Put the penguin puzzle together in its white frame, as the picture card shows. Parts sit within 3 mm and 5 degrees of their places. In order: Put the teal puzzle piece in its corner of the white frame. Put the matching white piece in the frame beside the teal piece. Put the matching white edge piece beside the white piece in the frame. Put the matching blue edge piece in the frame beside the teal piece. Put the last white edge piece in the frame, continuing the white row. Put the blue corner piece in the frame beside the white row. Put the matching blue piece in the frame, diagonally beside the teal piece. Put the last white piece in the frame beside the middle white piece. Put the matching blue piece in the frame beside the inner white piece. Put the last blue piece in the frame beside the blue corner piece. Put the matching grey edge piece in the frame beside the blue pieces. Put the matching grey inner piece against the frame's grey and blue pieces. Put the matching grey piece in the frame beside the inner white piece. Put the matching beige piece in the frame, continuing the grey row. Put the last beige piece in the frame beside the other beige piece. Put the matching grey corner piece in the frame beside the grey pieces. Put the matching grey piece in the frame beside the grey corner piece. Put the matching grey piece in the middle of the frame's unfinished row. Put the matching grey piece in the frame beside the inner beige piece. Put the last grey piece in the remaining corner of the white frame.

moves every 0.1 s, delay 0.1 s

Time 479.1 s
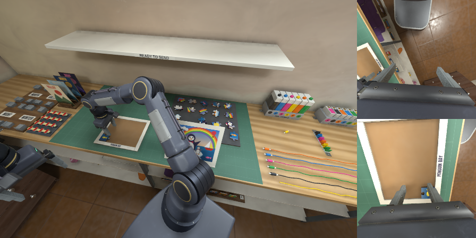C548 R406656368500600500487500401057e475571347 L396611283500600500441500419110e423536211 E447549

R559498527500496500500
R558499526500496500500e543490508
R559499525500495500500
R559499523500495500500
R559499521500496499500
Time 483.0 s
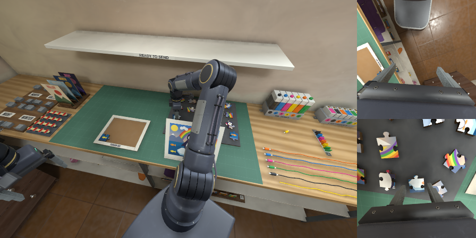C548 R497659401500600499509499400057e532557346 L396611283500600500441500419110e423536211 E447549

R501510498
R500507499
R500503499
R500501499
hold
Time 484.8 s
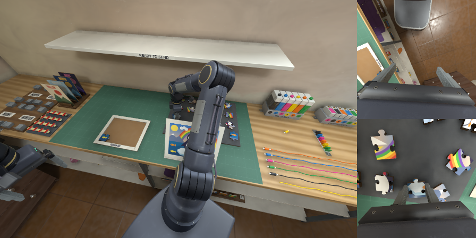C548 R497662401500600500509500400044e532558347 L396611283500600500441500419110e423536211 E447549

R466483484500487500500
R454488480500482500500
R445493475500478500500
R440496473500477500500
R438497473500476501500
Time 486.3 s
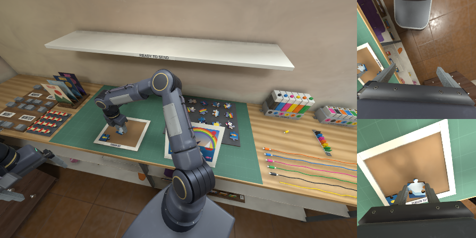C548 R416656365500600500593499464044e488570353 L396611283500600500441500419110e423536211 E447549

R472509486500489501500e474518498
R483506492501493500500
R491504496500496500500
R497501498
R500500499500500501500
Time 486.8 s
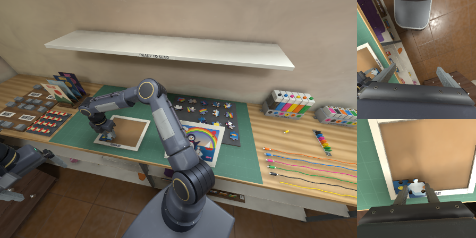C548 R402660358501600500598499481044e477577352 L396610283500600500441500419110e423536211 E447549

hold
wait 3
R501499500
hold
R501499500
hold
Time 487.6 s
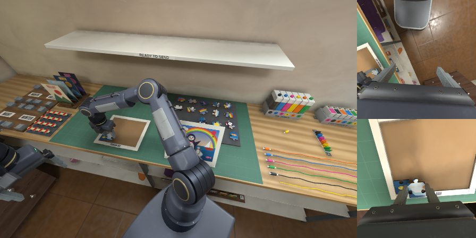C548 R402660359500600500598500481044e477577352 L396610283500600500441500419110e423536211 E447549

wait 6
R502501500
R502503500
R502507500
R501510499
R500507499
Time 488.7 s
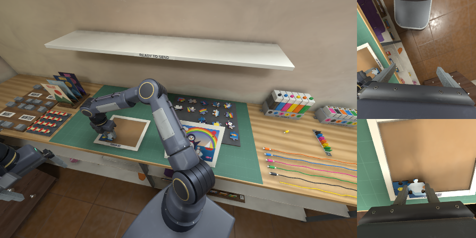C548 R403662359500600500598500481044e477578353 L396610283500600500441500419110e423536211 E447549

hold
hold
R500499499
hold
hold
R501499499500500500512
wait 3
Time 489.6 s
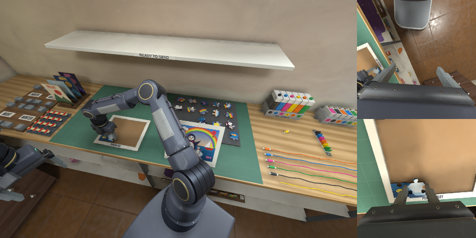C548 R402664359500600500598500481044e476579353 L396610283500600500441500419110e423536211 E447549

hold
hold
R500498500
R501494500
R503488501
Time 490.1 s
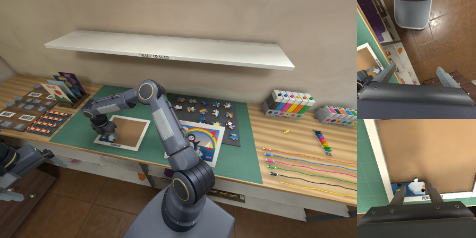C548 R402663359500600500598500481056e476579353 L396610283500600500441500419110e423536211 E447549

R509484507
R517483515
R529485526
R539489533500501500500
R548493538e538492510
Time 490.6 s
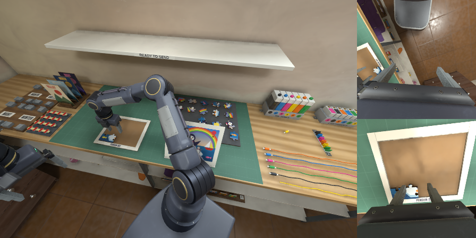C548 R411656367500600500598500481056e483574354 L396610283500600500441500419110e423536211 E447549

R552496539500501499500e540495510
R555498539
R556499536500501500500
R558499534
R560499531500502500500
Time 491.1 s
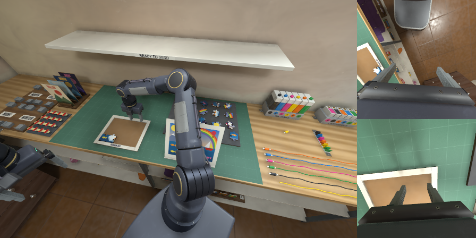C548 R439655388500600500598500479056e504570358 L396611283500600500441500419110e423536211 E447549

R561499529
R563499527
R562499524501501500500e535497494
R564499522
R564499519500501500500
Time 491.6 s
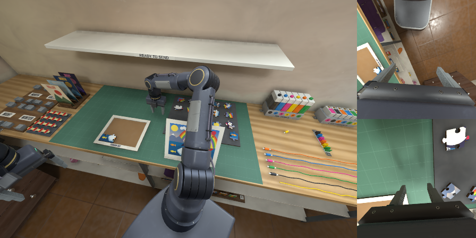C548 R470655403500600500597500477056e524567356 L396611283500600500441500419110e423536211 E447549

R566499517500501499500 L500499499
R564499513500502499500
R567499511
R567499509500501500500
R566499506500501500500
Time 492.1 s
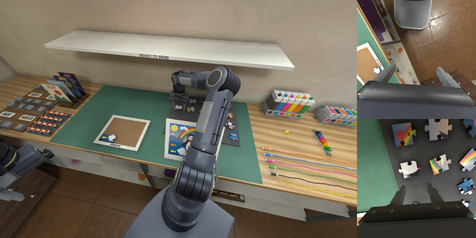C548 R505655411500600500597500475056e539564350 L396610283500600500441500419110e423536211 E447549

R568499504
R568498501501501500500e526502487
R567499498
R567499496500502500500
R560499494
